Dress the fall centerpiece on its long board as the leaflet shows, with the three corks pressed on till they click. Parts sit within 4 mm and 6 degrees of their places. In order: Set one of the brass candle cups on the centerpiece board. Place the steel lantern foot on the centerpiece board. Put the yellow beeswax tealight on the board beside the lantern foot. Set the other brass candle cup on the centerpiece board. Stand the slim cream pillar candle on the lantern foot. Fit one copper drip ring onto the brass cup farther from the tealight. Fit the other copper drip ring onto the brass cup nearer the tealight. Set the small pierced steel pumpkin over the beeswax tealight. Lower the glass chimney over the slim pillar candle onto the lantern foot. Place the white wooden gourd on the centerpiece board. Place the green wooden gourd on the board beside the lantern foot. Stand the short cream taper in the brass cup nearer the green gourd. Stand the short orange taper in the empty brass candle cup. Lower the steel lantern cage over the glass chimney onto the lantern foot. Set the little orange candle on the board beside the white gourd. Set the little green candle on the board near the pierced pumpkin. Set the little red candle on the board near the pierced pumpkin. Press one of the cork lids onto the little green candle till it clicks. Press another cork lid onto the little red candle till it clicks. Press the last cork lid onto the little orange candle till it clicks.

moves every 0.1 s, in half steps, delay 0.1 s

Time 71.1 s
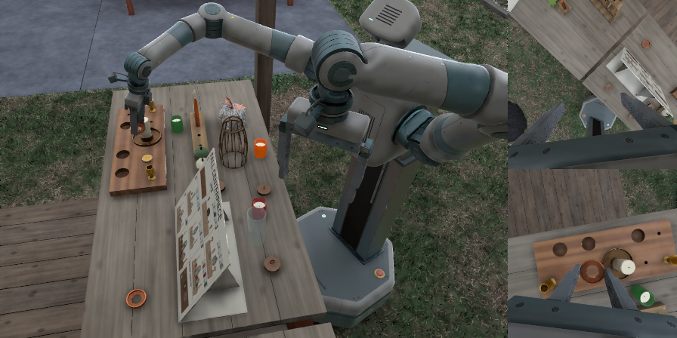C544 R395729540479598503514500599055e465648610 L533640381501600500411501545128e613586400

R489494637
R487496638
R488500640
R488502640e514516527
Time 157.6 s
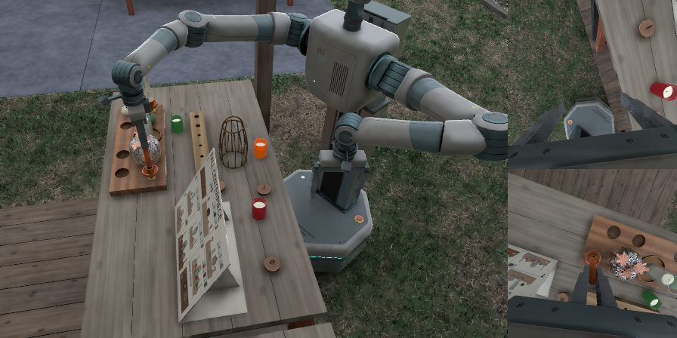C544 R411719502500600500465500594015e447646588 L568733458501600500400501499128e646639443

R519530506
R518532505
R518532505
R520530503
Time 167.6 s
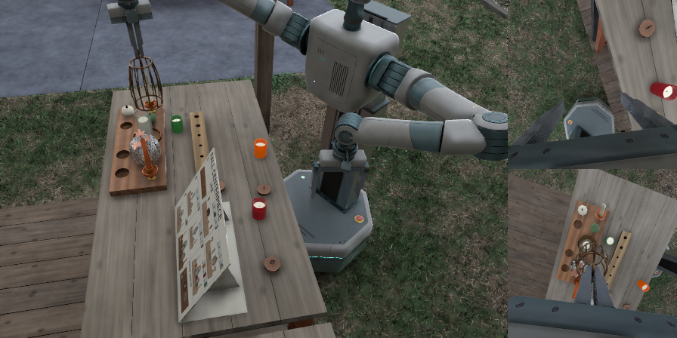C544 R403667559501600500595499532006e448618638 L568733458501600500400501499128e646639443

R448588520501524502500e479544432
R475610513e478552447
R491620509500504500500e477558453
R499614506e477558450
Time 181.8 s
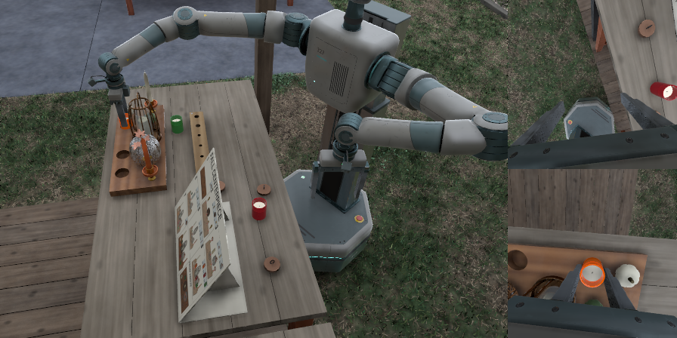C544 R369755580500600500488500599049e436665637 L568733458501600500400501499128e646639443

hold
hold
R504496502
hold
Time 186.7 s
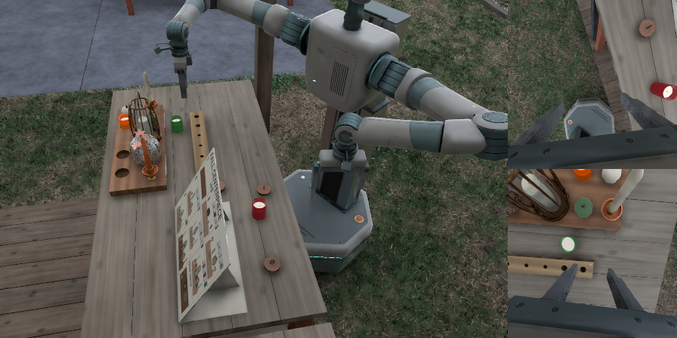C544 R430733604500600500488500599067e455659694 L568733458501600500400501499128e646639443

B522531521
B528540527
B531546531
B530545530
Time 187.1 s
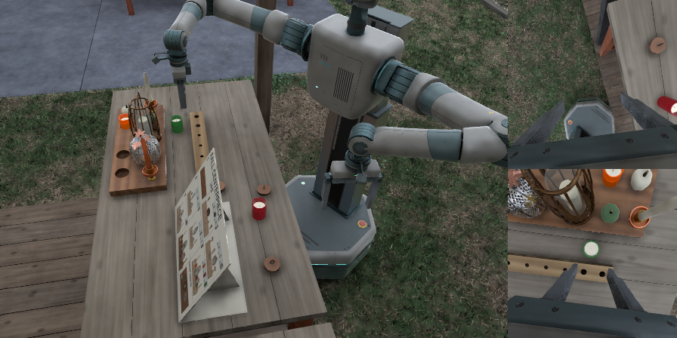C544 R432734581500600499483501599067e452659672 L577733443501600500400501493128e657639432

B526539527
B520529520
B511516512
hold
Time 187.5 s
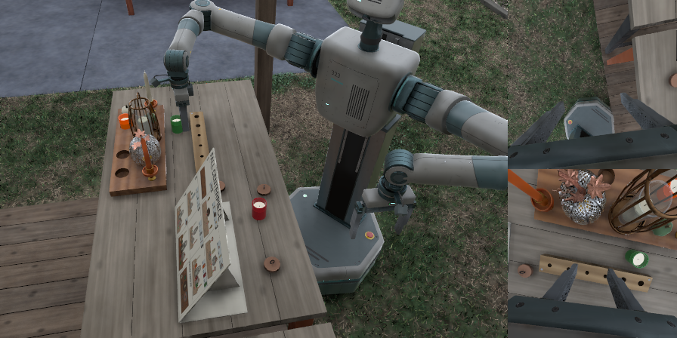C544 R438733547500600500475500597067e451659641 L594734421500600500401500485128e674639418

hold
hold
hold
R498492497
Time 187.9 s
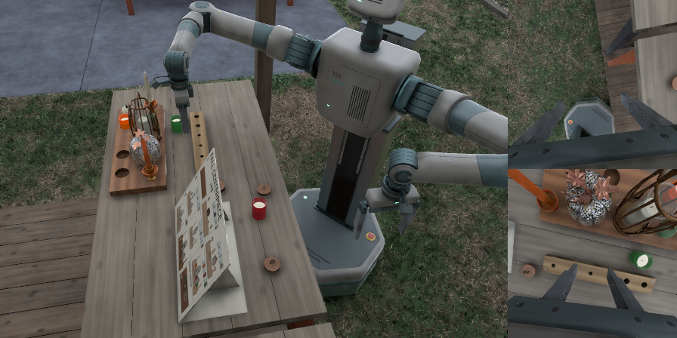C544 R438733546500600499475501597067e451659639 L595732422501600499401501485128e675639417

hold
hold
hold
hold
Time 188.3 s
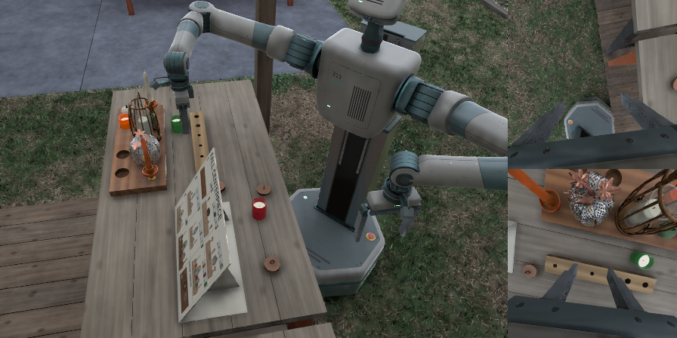C544 R438733545500600500474500597067e451659639 L596733420501600500401501484128e676639417

hold
hold
R494500526500498500500 L508498504499500498500
R484502553500496500500
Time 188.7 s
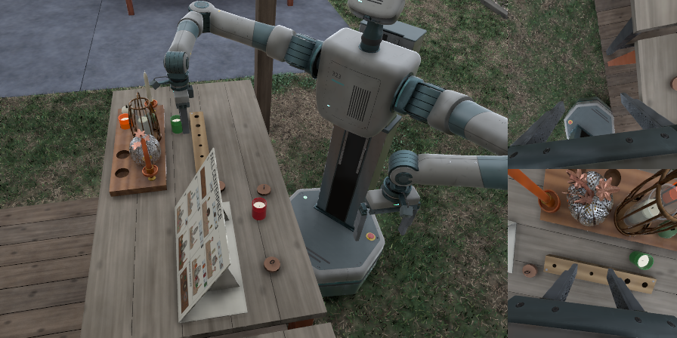C544 R438733545500600499474500597067e451659639 L595733421501600500401501485128e676639417

R466504587500492500500
R452504609500490500503
R445512620500490500500
R443520621502490499500
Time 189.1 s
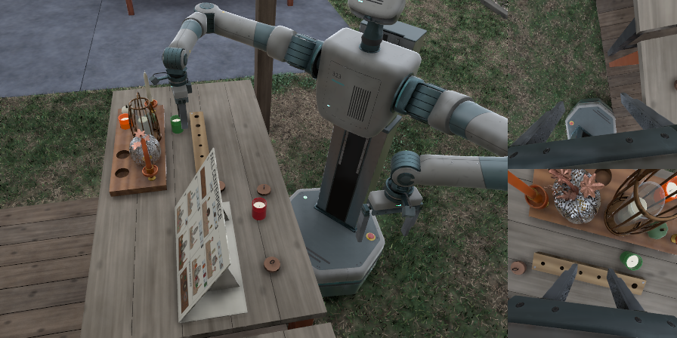C544 R434734556500600499471501596070e456665648 L597734420502600498401501485128e677640417

R447530613502492499500
R454538601503492500500
R463544580
R473544556501496502500
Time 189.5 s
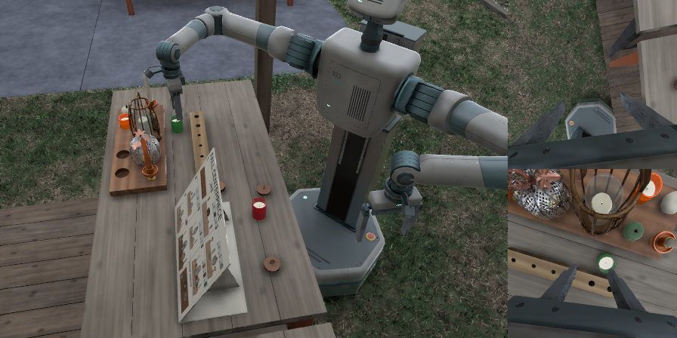C544 R426740575501600499465501594070e464673660 L597734420502600499401501485128e677640417

R484534533
R490522517
R496510508
hold
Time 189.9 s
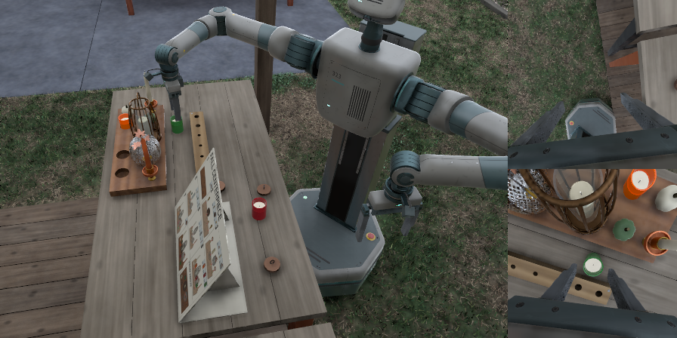C544 R423747582500600500464501593070e467674663 L597734420502600499401501485128e677640417

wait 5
R497496502
hold
hold
hold
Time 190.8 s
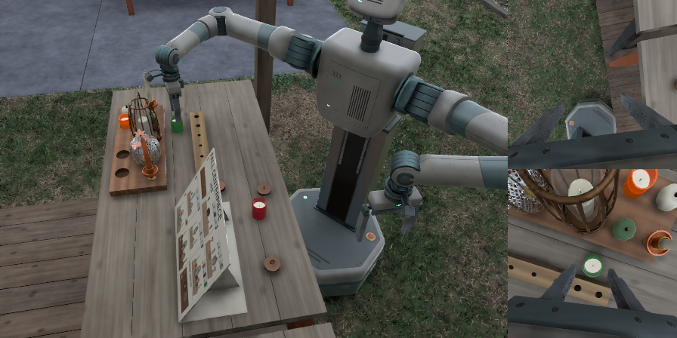C544 R423748582500600500464500593070e467674663 L597734420502600498401501485128e677640417

R492522503
R491546504
R492554503
R495542503
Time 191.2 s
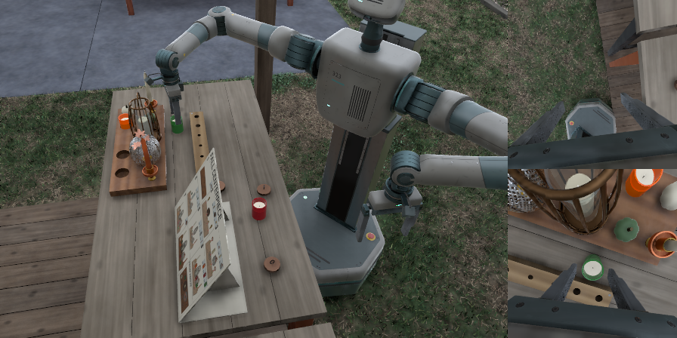C544 R422752582500600500464500593070e467674662 L597734420502600498401501485128e677640417

R495526503
hold
R495502503
R496498505
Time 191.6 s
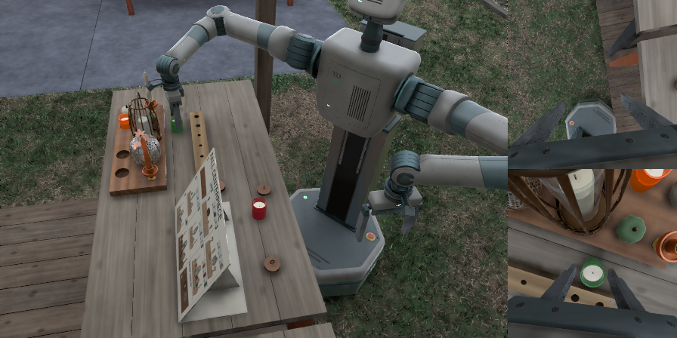C544 R422757582500600500464500593070e466673662 L597734420502600498401501485128e677640417

hold
R496496505500500500460
R498496504500500500460
R498496504500500500460
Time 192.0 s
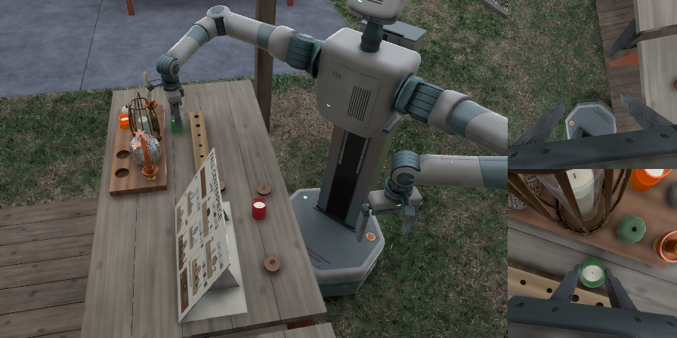C544 R422758582500600500464500593050e466673662 L597734420502600499401501485128e677640417

R497496502500500500490
R495492503500500500490
R497472502500500500490
R497444500
R496410488
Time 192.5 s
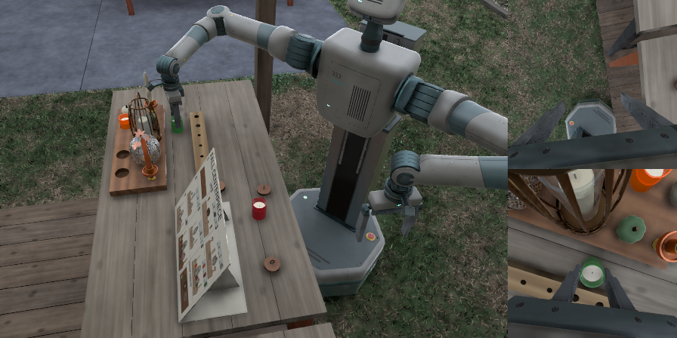C544 R422757582500600500464500593049e466673662 L597734420502600499401502485128e677640417

R497386475
R495378455
R496380439
R494390421
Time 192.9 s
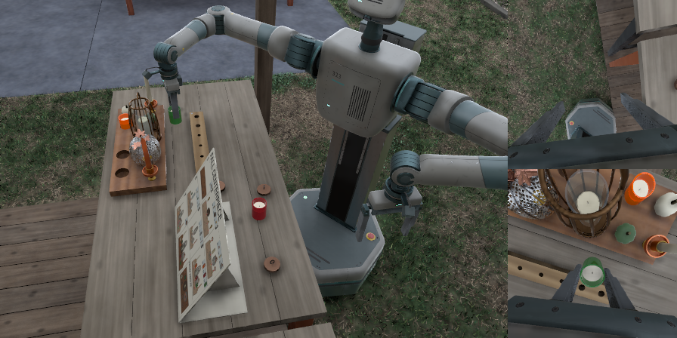C544 R422740578500600499464500593049e465672660 L597733420502600498401501485128e677640417

R494398411e417428375
R490408402e417422365
R484416397e422414354
R477426391
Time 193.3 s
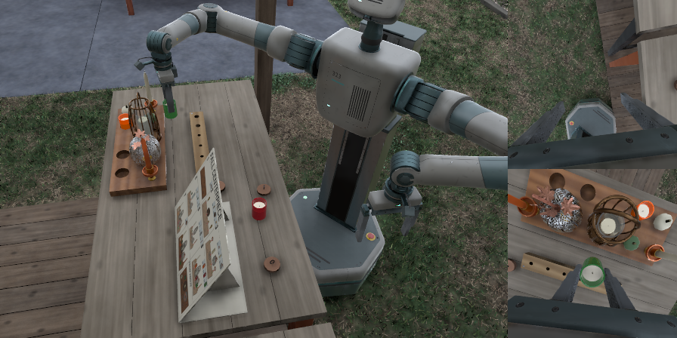C544 R422723563500600500464500593049e456664648 L597734420502600498401502485128e677639417

R468434388
R455442387
R445450390
R431460395
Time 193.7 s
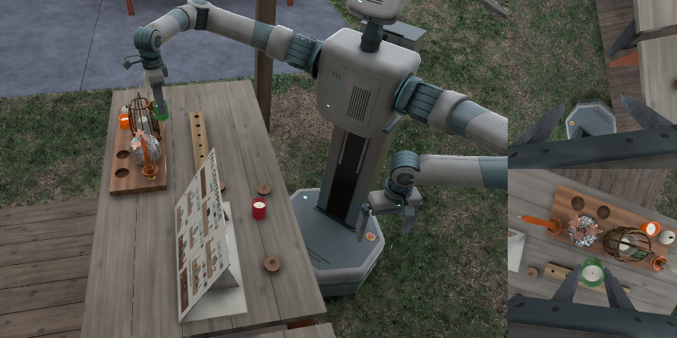C544 R417712543501600500464500593049e448653631 L597734420502600498401502485128e677640417

R420468400e464454310
R407478406e471464303
R399486415
R393498424
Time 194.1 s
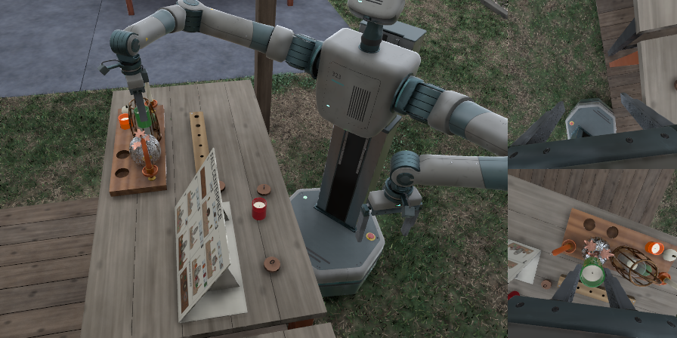C544 R405707525501600500464500593049e443644609 L597734420502600498401502485128e677640417

R395516434
R414552451
R437590469
R460616484
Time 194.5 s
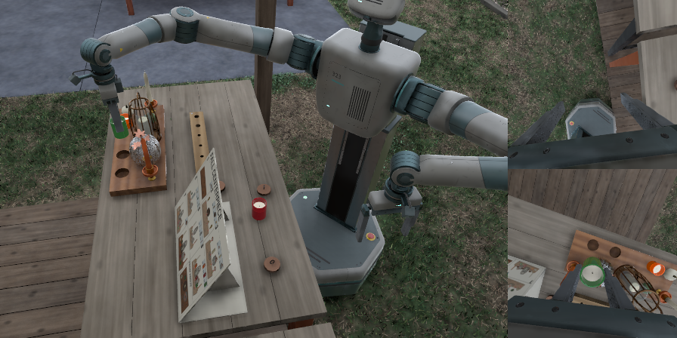C544 R388709512501600500464501593049e441644586 L597734420502600498401502485128e677640417

R473626497
R484624502
R489616505
R495598506
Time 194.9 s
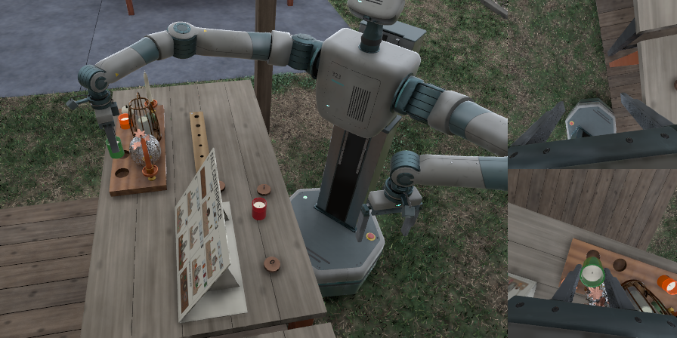C544 R382730509500600500464500593049e440654580 L597734420502600498401501485128e677640417

R497576507
R499550506
R500528507
hold
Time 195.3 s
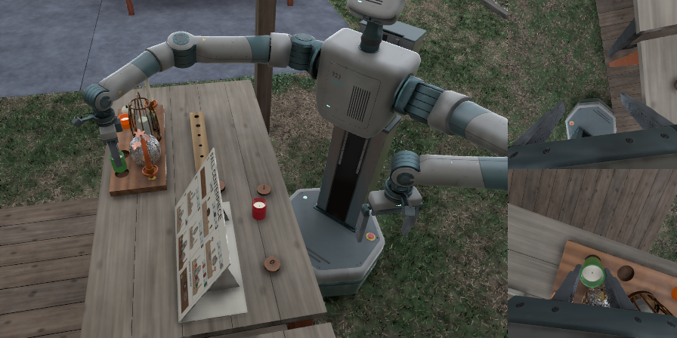C544 R381745509500600500464500593049e439662579 L597734420502600498401501485128e677640418

hold
hold
hold
R500506507
R501516509e512534416 Le500538490
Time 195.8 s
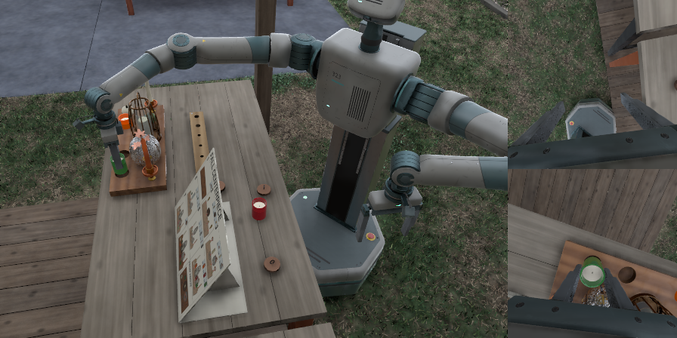C544 R381747509500600500464500593049e439663579 L597734420502600498401501485128e677640418

R503526508
R500526507
R502528506
R500526507
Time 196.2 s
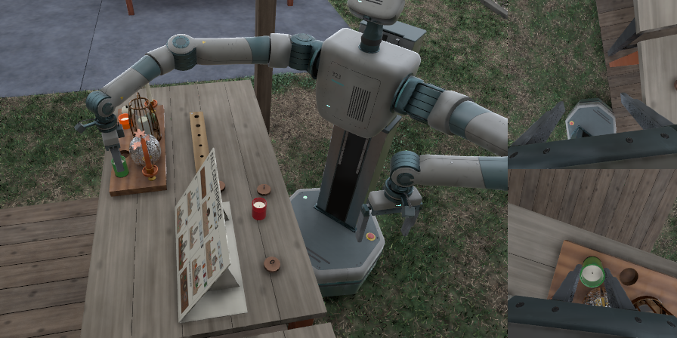C544 R381751509500600500464500593049e439664578 L597734420502600498401501485128e677639418

R502518506
hold
hold
R499500506502500499518
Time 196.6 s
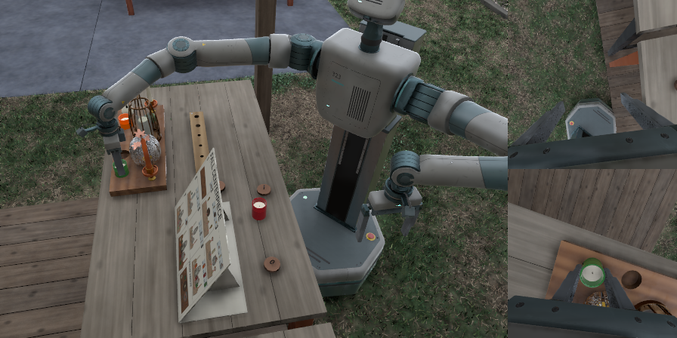C544 R381755509500600500464500593049e439666578 L597734420502600498401501485128e677639418

hold
hold
R500496507500500500500
R502490506
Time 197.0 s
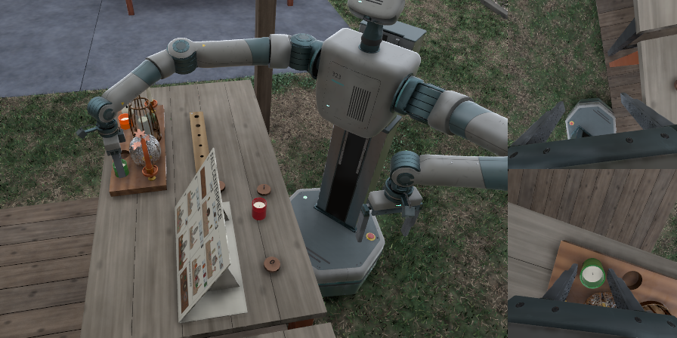C544 R381756509501600500464500593067e439666577 L597734420502600498401501485128e677639418

R500468507
R501442504
R502406503
R508380501
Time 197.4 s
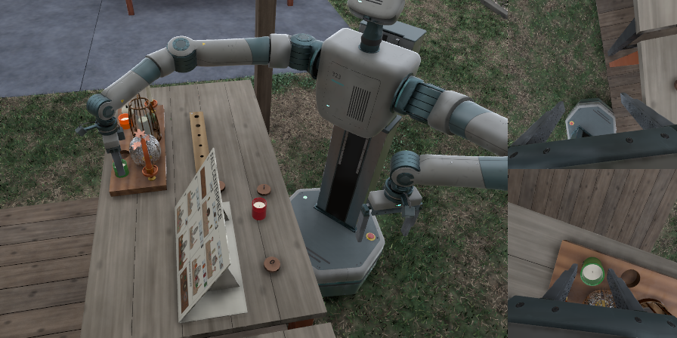C544 R381752509500600500463500593067e439664578 L597734420502600498401502485128e677639418

R520364498
R535364495500500500500
R551370489e512452448
R565376484e513452449
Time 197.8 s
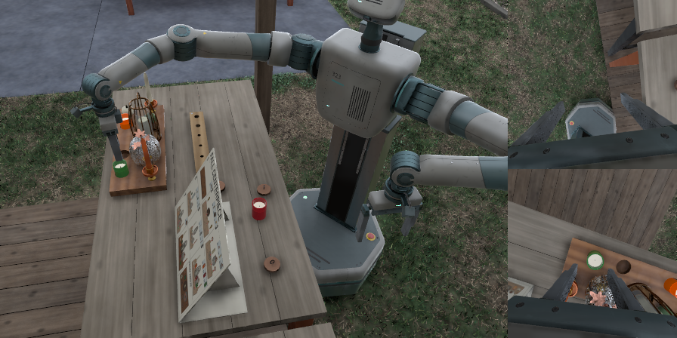C544 R385731508500600500463500593067e439654581 L597734420502600498401502485128e677639418

R578386479e514454446
R590394476
R598406473
R606414470
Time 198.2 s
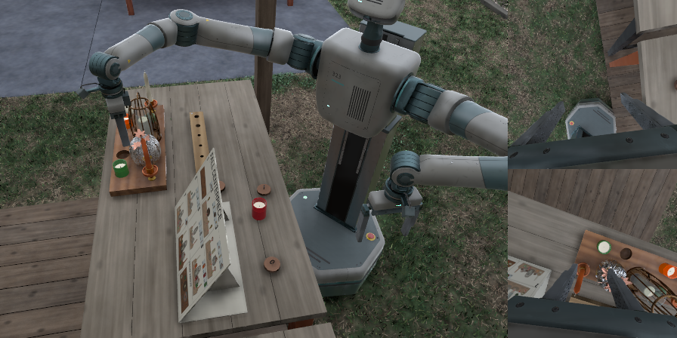C544 R397712503499600500463500593067e441643586 L597734420502600499401502485128e677639418

R613426467
R618436466
R624446464e515474416
R626454463500500497503e516474408
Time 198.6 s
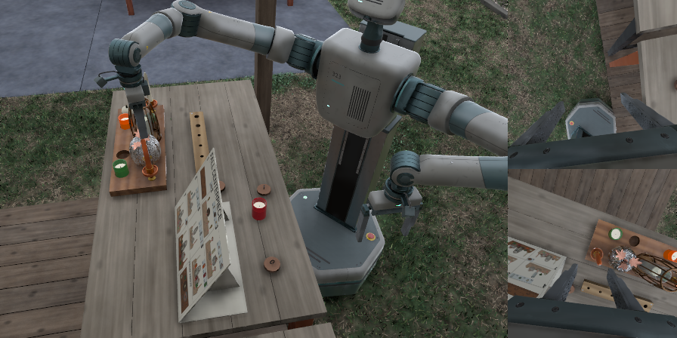C544 R416699497499600500463500593067e443636587 L597734420502600498401502485128e677639418

R630464462e516478398
R632474461e517482392
R633482460
R633488460
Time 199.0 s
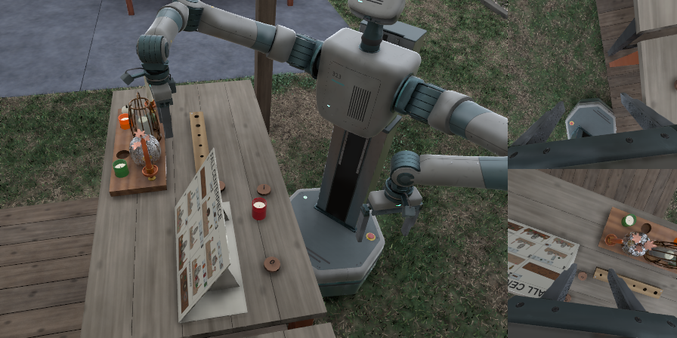C544 R438693490499600500463499593070e445630584 L597734420502600498401502485128e677639417

R633494460
R633500460e528492366
R632510461e530496359
R629522461e534500354
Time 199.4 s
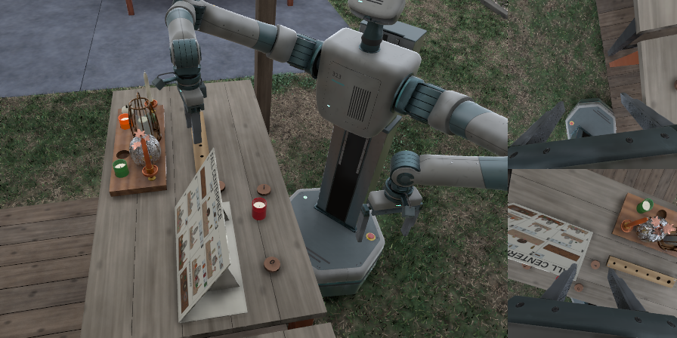C544 R461692482499600500463499593070e448626577 L597734420502600498401502485128e677639417

R626536463e535512348
R620552465e537522344
R612568468
R601582470
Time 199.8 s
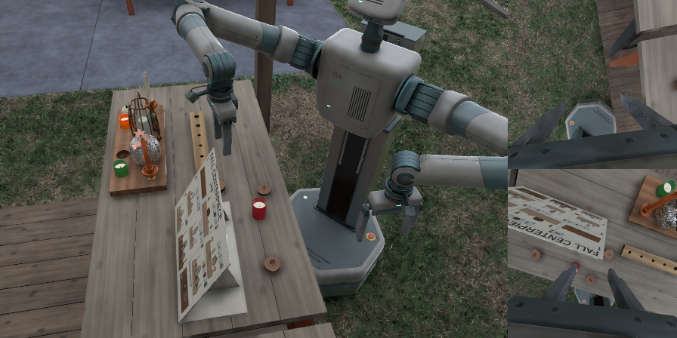C544 R483698475499600500463499593070e451623565 L597734420502600498401502485128e677639417

R592594474
R582604477
R569612481e536582357
R558618486e537590364
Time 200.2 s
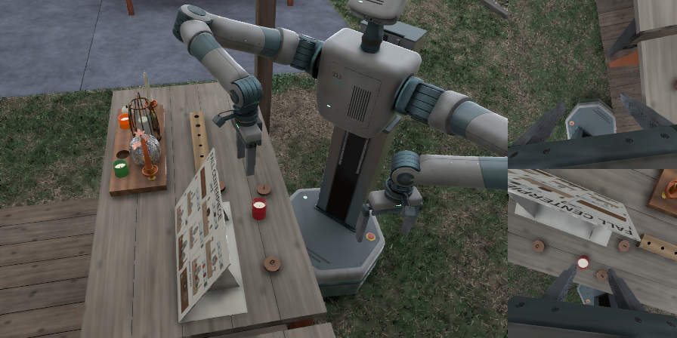C544 R499714469500600501463499593070e454627551 L597734420502600498401502485128e677639417

R543618492e535596375
R531612495e533602384
R516594498
R508576501
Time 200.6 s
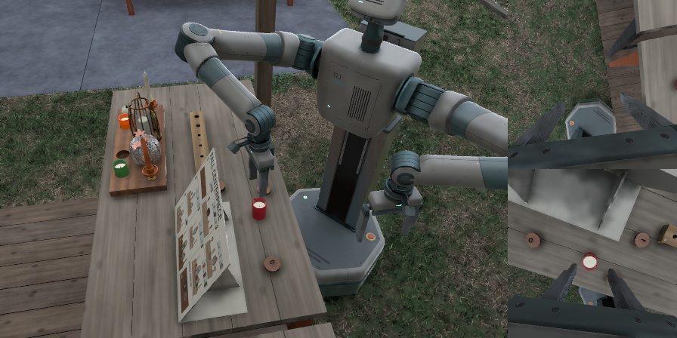C544 R508735467500600501463499593070e456636540 L597734420502600498401501485128e677639417

R502550503
R500530503
hold
hold
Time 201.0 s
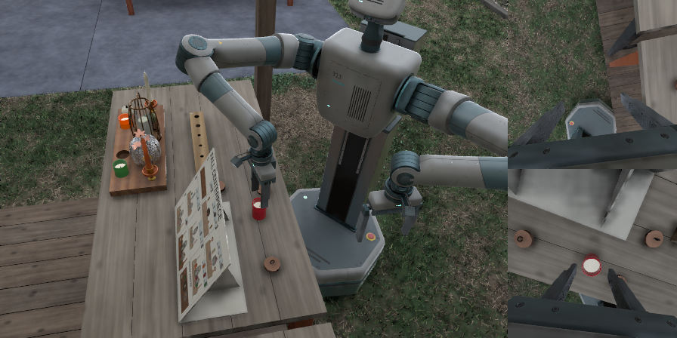C544 R509746466500600500463500593070e456643536 L597734420502600498401502485128e677639417

hold
hold
R497522502
R496548501
R497558502
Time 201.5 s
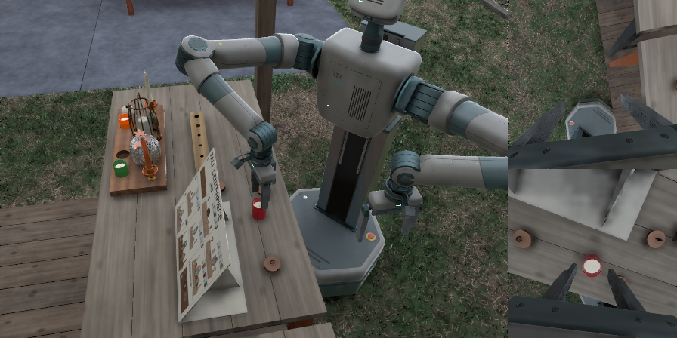C544 R509748466500600500463500593070e456644536 L597734420502600498401501485128e677639417

R497546502
R497528502
R498514504
hold
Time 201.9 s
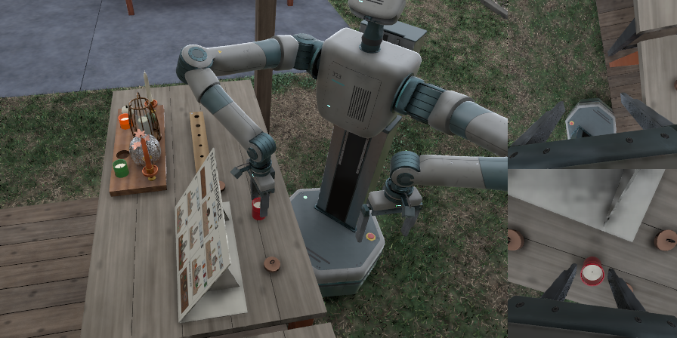C544 R509757466500600500463500593070e456650534 L597734420502600498401502485128e677639417

hold
hold
R498496504500500500460
R498496504500500500460
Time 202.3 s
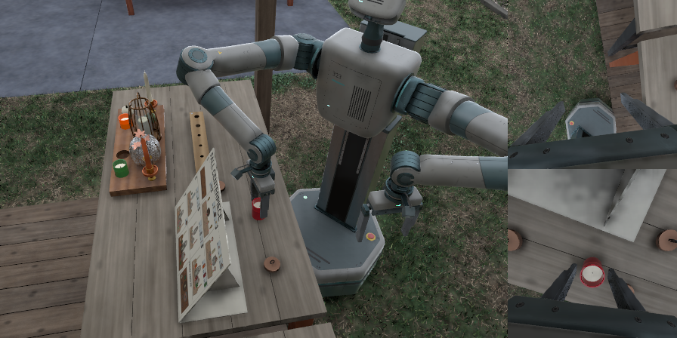C544 R509758466500600500463500593070e456650534 L597734420502600498401501485128e677639417

R498496504500500500460
R498496504500500500490
R498482504500500500490
R498456504500500500490e534516447
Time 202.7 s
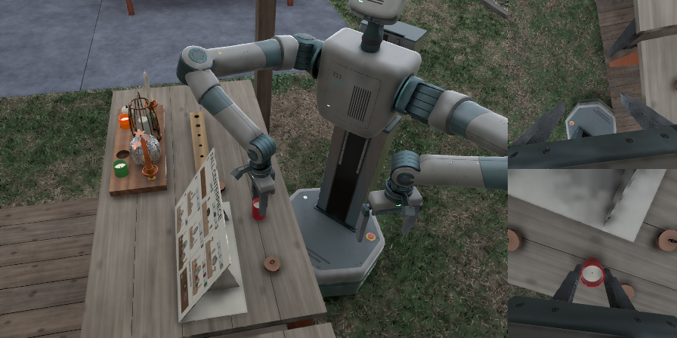C544 R509758466500600500463500593049e456650534 L597734420502600498401501485128e677639417

R493422507e531494457
R486390515500502500500e522474475
R472374530
R456372545500504500500
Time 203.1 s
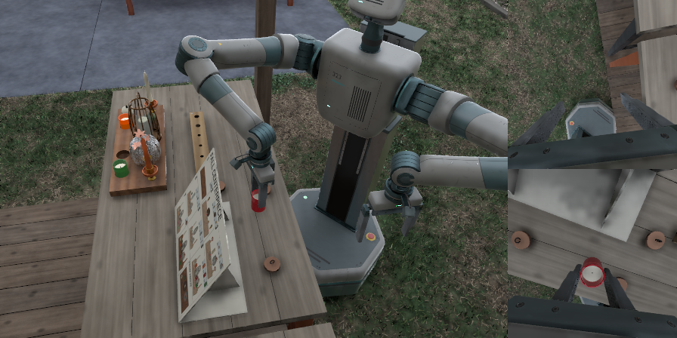C544 R508745467500600500463500593049e455643537 L597734420502600498401501485128e677639417

R440382561
R429394572500506500500
R417408580502506499500e486492542
R411418585502506499500e485498545
